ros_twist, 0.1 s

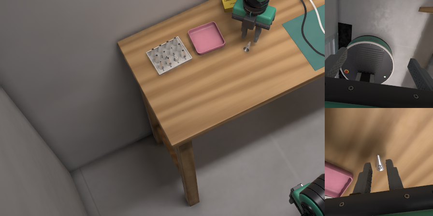R 328 -595 824, 10 9 -99, -63 77 0, 26. L 499 -37 929, 0 0 -100, 0 -100 0, 110. Camera 817 134 2186, -11 -42 -90, -90 43 -10

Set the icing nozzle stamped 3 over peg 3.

right_twist: {linear: {x: -0.001, y: -0.001, z: -0.081}, angular: {x: -0.03, y: 0.03, z: -0.03}}
right_gripper: {position: 0.024}
left_twist: {linear: {x: 0.000, y: 0.000, z: 0.000}, angular: {x: 0.00, y: 0.00, z: 0.00}}
left_gripper: {position: 0.110}
